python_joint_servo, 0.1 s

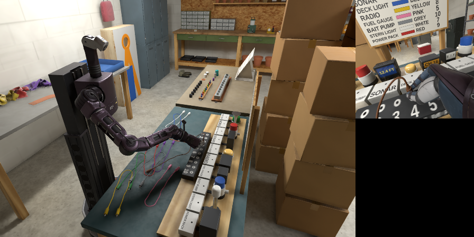R joints 48 21 -65 80 -2 -50 130, 652 -10 72, 51 62 -59, 77 -64 -1, 2, tips 13 28 105, 13 47 106, 5 38 53, -9 36 47, -18 35 43. Torso joints 671. Base. Camera 701 -1062 838, -16 85 -50, 99 17 -2
arm.servo_j([0.836, 0.365, -1.135, 1.392, -0.028, -0.865, 2.275])
arm.gripper.move(0.002)
arm.move_thumb(0.013, 0.028, 0.105)
arm.move_index(0.013, 0.047, 0.106)
arm.move_middle(0.005, 0.038, 0.053)
arm.move_ring(-0.009, 0.036, 0.047)
arm.move_little(-0.018, 0.035, 0.043)
torso.move(0.671)
base.move(0.000, 0.000, 0.000)

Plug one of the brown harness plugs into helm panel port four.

arm.servo_j([0.830, 0.361, -1.135, 1.384, -0.035, -0.859, 2.279])
arm.gripper.move(0.000)
arm.move_thumb(0.015, 0.051, 0.096)
arm.move_index(0.018, 0.024, 0.095)
arm.move_middle(0.005, 0.037, 0.053)
arm.move_little(-0.018, 0.035, 0.042)
